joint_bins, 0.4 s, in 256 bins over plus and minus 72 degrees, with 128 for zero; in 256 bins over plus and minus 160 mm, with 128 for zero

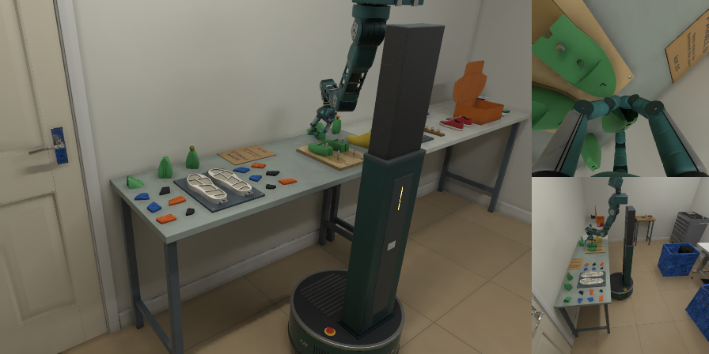R joints 29 22 76 -8 -112 -56, 478 -167 108, 36 27 -89, 84 33 43, 38, tips 0 -7 152, 5 3 151, -59 34 152. Torso joints 827. Base. Camera -966 1275 776, 71 -56 -42, -61 -79 3

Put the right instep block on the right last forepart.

142 134 123 110 133 70 39 128 128 128 128 128 128 128 128 128 128 128 128 128
